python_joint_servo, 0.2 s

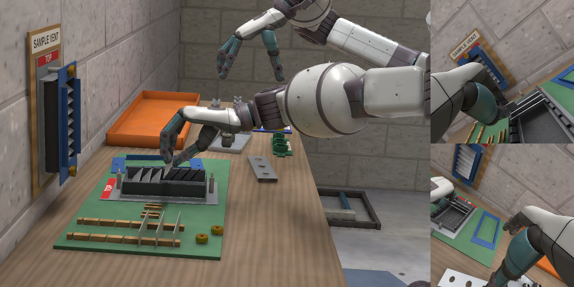R joints 146 34 -79 112 77 -96 75, 700 -16 259, 0 0 -100, 100 0 0, 119, tips 21 -14 152, 30 130 154, 6 130 155. L joints -25 127 56 116 24 -57 94, 870 242 105, 54 8 -84, -84 -2 -54, 0, tips 22 -48 153, 30 -65 155, 6 -66 154. Torso joints 269. Base. Camera 757 1595 512, 2 -96 -26, -100 -3 5
right.servo_j([2.550, 0.602, -1.375, 1.946, 1.342, -1.679, 1.307])
right.gripper.move(0.119)
right.move_thumb(0.021, -0.014, 0.152)
right.move_index(0.030, 0.130, 0.154)
right.move_middle(0.006, 0.130, 0.155)
left.servo_j([-0.428, 2.216, 0.973, 2.019, 0.427, -0.997, 1.634])
left.gripper.move(0.000)
left.move_thumb(0.022, -0.048, 0.153)
left.move_index(0.030, -0.065, 0.155)
left.move_middle(0.006, -0.066, 0.154)
torso.move(0.269)
base.move(0.000, 0.000, 0.000)

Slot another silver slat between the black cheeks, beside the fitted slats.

left.servo_j([-0.491, 2.275, 0.994, 2.091, 0.249, -1.166, 1.776])
left.move_thumb(0.023, -0.058, 0.150)
left.move_index(0.029, -0.058, 0.152)
left.move_middle(0.006, -0.062, 0.153)
